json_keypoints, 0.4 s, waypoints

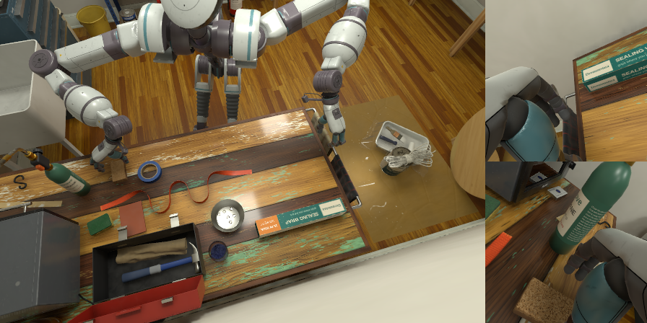R 559 -391 91, 1 0 -100, 42 -91 0, 90, tips 21 3 153, 30 113 155, 6 113 155. L 395 566 222, 0 0 -100, -79 -61 0, 56, tips 21 -20 153, 30 -96 155, 6 -96 154. Base. Camera 1029 258 1192, -44 -4 -90, -10 100 0
{"right": {"points": [558.2, -391.2, 211.0, 535.7, -341.4, 90.8, 582.4, -441.0, 91.1], "thumb": [20.9, 2.5, 153.2], "index": [30.1, 112.8, 154.7], "middle": [5.7, 113.1, 154.6]}, "left": {"points": [395.3, 565.6, 342.3, 364.8, 542.4, 222.4, 425.0, 588.9, 222.2], "thumb": [21.1, -19.8, 153.3], "index": [29.8, -96.4, 154.5], "middle": [5.7, -96.1, 154.4]}, "base": [0.0, 0.0, 0.000]}

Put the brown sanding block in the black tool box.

{"right": {"points": [554.6, -394.6, 206.4, 532.3, -345.2, 86.0, 577.3, -445.8, 86.8], "index": [30.1, 113.0, 154.7], "middle": [5.7, 113.3, 154.7]}, "left": {"points": [395.6, 565.5, 342.2, 364.9, 542.5, 222.3, 425.2, 589.0, 222.1], "thumb": [21.0, -19.9, 153.3], "index": [29.7, -96.4, 154.5]}, "base": [0.1, -0.1, 0.000]}
